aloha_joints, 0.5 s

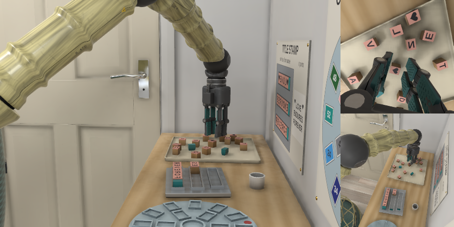R joints 131 0 32 76 -28 -63 19, 851 37 858, 0 -1 -100, 29 -96 1, 30. Torso joints 418. Camera 147 -1005 1150, 45 87 -18, 89 -46 -1
[2.282, 0.007, 0.565, 1.328, -0.483, -1.098, 0.335, 0.27, 0.418]

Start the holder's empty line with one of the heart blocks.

[2.270, 0.005, 0.560, 1.332, -0.489, -1.078, 0.329, 0.27, 0.418]
